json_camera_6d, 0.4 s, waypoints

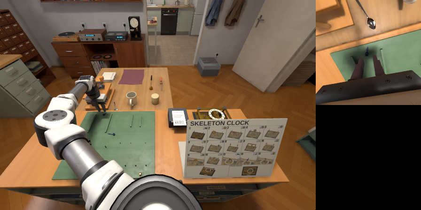R -374 32 807, 2 71 71, 100 0 -2, 26. Base. Camera 662, 0 -70 -71
{"arm": {"position": [-0.374, 0.032, 0.807], "rotation": [0.015, -0.707, 0.707, 1.000, -0.003, -0.024], "gripper": 0.026}, "base": [0.000, 0.000, 0.000]}

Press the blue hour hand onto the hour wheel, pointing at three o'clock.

{"arm": {"position": [-0.380, 0.037, 0.813], "rotation": [0.021, -0.707, 0.707, 1.000, 0.002, -0.028], "gripper": 0.026}, "base": [0.000, 0.000, 0.000]}
